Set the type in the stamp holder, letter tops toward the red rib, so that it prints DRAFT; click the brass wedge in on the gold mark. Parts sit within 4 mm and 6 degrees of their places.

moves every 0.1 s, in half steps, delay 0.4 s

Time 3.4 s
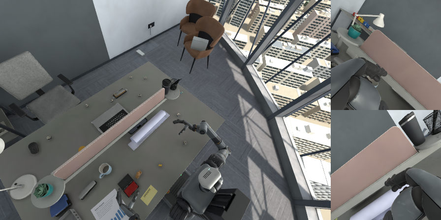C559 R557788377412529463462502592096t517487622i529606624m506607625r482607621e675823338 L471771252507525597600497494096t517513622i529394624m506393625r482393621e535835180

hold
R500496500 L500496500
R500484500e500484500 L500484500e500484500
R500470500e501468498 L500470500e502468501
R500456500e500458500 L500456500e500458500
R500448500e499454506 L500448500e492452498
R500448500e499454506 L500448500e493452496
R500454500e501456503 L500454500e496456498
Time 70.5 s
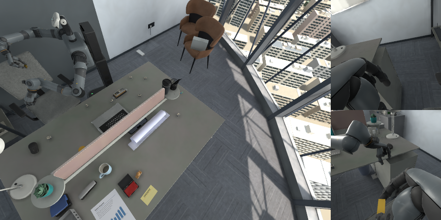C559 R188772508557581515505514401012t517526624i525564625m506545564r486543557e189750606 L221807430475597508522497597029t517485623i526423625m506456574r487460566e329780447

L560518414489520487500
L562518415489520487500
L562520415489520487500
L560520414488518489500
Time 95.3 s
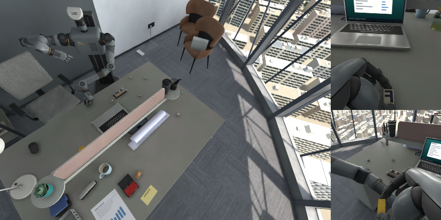C559 R301744519513579560591515461012t517527624i525565625m506545564r486543557e203735545 L328832447467581451408486537011t516474623i525436625m506456570r487459562e375795552

L573454549500502500500m500500497r500499498e575514534
L584462555500502500500e578518545
L587470559500504500500e578516554
L588474559m500499499r500499499e575512559
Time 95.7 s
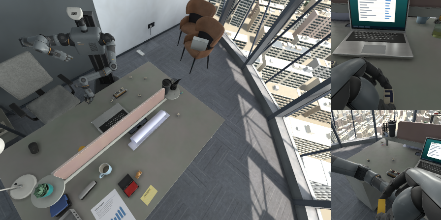C559 R301744519513579560591515461012t517527624i525565625m506545564r486543557e203735546 L334822451467581451409486538011t516474623i525436625m506456567r487459559e381795553

L590478560502502501500e572508564
L592482561502502501500e569504570
L592484561500504500500e568500576
L590488560e563494580
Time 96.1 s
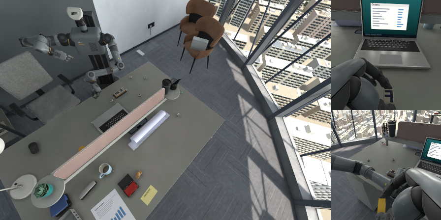C559 R301744519513579560591515461011t517527623i525566625m506545564r486543557e203735545 L352814463466581451409486540011t516474623i525436625m506456564r487458558e398798562

L590492560501502498500e559490584
L590494560501502498500e554486589
L591498563t505484496e550482596
L587504561500502500500
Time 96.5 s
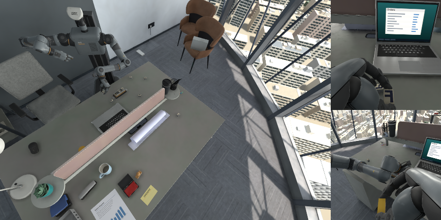C559 R301744519513579560591515461011t517527623i525566625m506545564r486543557e203735545 L371810476465580452410486542012t516474623i525436625m506455564r487458557e413799577

L585514558500504500500
L575522550
L559530539
L538530526
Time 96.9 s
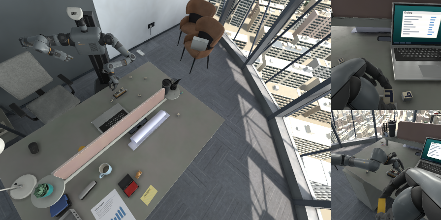C559 R301744519513579560591515461011t517527623i525566625m506545564r486543557e203735545 L391809489465581453411486543012t516474623i525436625m506455564r487458557e425796596

L520524513501502498500
L509516505e503492511
hold
hold
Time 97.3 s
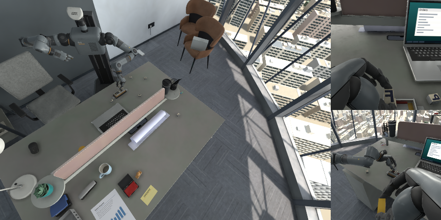C559 R301744519513579560591515461011t517527623i525566625m506545564r486543557e203735545 L405814499464581453412486545012t517474623i525436625m506455564r487458557e429792616

hold
hold
hold
hold
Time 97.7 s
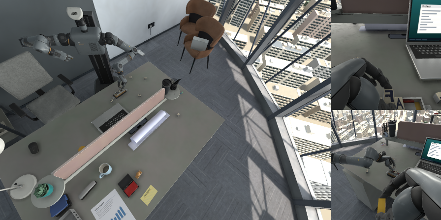C559 R301744519513579560591515461011t517527623i525566625m506545564r486543557e203735545 L407817500464581454412486546012t517474623i525436625m506455564r487458557e430791619

hold
L501510498501500503500
L501522498500502504500
L501528498
L502528501
L501522503
L501514503
L498508504
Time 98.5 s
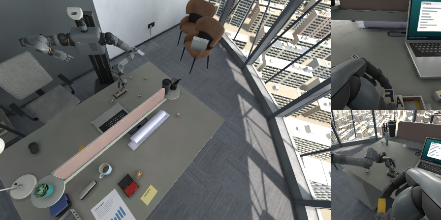C559 R301744519513579560591515461011t517527623i525566625m506545564r486543557e203735545 L407820500462580454413485546012t517474623i525436625m506455564r487458557e429792619

Lt502484496
L498504504
L500508504
L503510504
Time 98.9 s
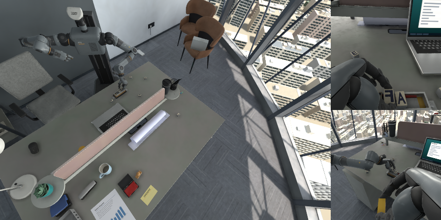C559 R301744519513579560591515461011t517527623i525566625m506545564r486543557e203735545 L407824500462580454413485546012t517474623i525436625m506455564r487458557e428793621

L503510504
L503508504
Rt502516495 L501506503
L501506503
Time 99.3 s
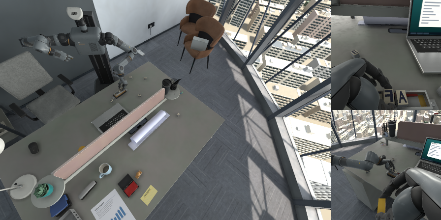C559 R301744519513579560591515461011t517527623i525566625m506545564r486543557e203735545 L407825500462580454413485546012t516474623i525436625m506455564r487458557e427794621

hold
hold
L501504503t501492498i499508498
L501500503t500499500i500500501
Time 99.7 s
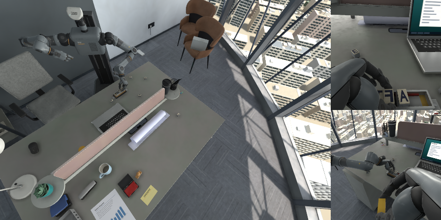C559 R301744519513579560591515461011t517527623i525566625m506545564r486543557e203735545 L408826501462580454413485546012t516474623i525436625m506455564r487458557e427794622

L502498501t500501500i500499500
L500494500t500502500i500499499
L500490500t500502500i500499499
L500486500t500503500i500498500
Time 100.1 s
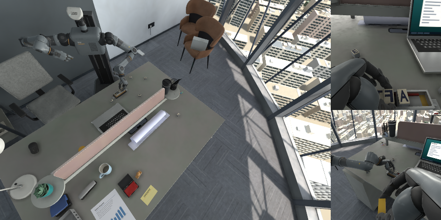C559 R301744519513579560591515461011t516528623i525565625m506545564r486543557e203735545 L408826501462580454413485546012t516474623i525435625m506455564r487458557e427794622

L501478503500498500500t501508500i501491500m500501504r500501504
L505474507501496498500t501509500i501490500m500500506r500501505e509488500
L515476519501490498500m500500506r500501505e508486511
L526482532503482499500t500503500m500500506r500501505
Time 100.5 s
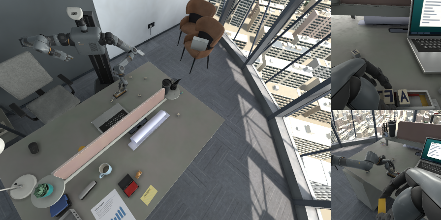C559 R301744519513579560591515461011t516528623i525565625m506545564r486543557e203735545 L408825501462580454413485546016t516476623i525433625m506455564r487458557e427794622

Rt505516496i499484495 L538490548504474497500m500501505r500501505
L548500558504466497500m500501504
L551504564504462497500
L553506565505462496500e488496543
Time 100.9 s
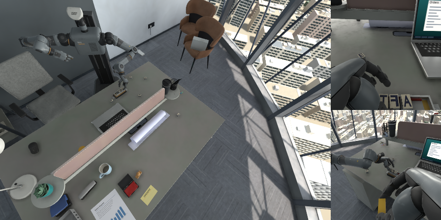C559 R301744519513579560591515461011t516528623i525565625m506545564r486543557e203735545 L410820504465581453410485541029t517485624i526423625m506455570r487459562e429792623

L555508566506462497500m500500501e489494542
L555508566505462498500e483498539
L555508566505460498500e481502535
L555508566505460498500e484502530
